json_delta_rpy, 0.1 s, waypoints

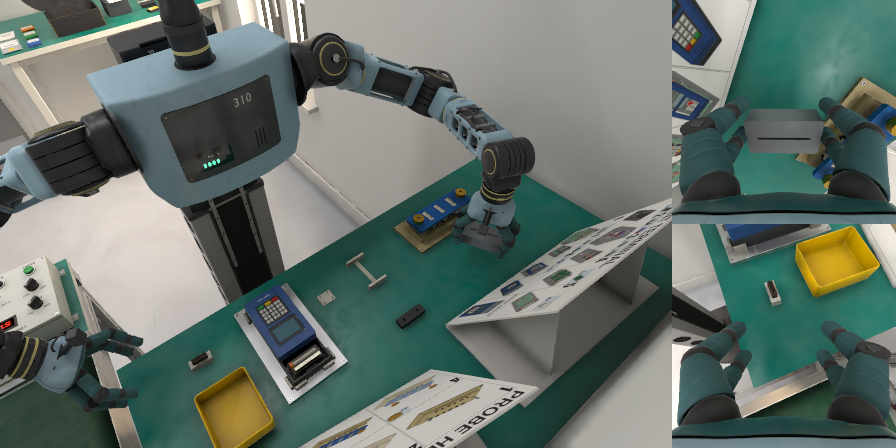R 253 -341 75, 26 61 -75, 92 -39 0, 78, tips 19 -47 131, 19 47 131, -19 46 131, -19 -47 131. L 441 365 72, 0 1 -100, -91 -42 0, 71, tips 18 44 131, 19 -44 131, -19 -47 130, -19 47 131. Base. Camera 726 -189 741, -57 37 -73, 60 80 -6

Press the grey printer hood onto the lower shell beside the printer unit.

{"right": {"position": {"x": -0.1, "y": 0.0, "z": 0.0}, "rotation": {"roll": 0.0, "pitch": -0.3, "yaw": -0.2}, "grip": 0.70, "thumb": {"thumb_x": 0.0, "thumb_y": -0.1, "thumb_z": 0.0}, "index": {"index_x": 0.0, "index_y": 0.2, "index_z": 0.0}, "middle": {"middle_x": 0.0, "middle_y": -0.5, "middle_z": 0.0}, "ring": {"ring_x": 0.0, "ring_y": 0.8, "ring_z": 0.0}}, "left": {"position": {"x": -3.6, "y": -122.8, "z": 6.3}, "rotation": {"roll": -0.6, "pitch": 0.0, "yaw": 17.8}, "thumb": {"thumb_x": 0.0, "thumb_y": 0.6, "thumb_z": 0.5}, "index": {"index_x": 0.0, "index_y": -0.3, "index_z": -0.7}, "middle": {"middle_x": 0.0, "middle_y": 22.0, "middle_z": -0.8}, "ring": {"ring_x": 0.0, "ring_y": -22.1, "ring_z": -0.8}}, "base": {"forward": 0.3, "left": 0.2, "turn_left": 0.0}}
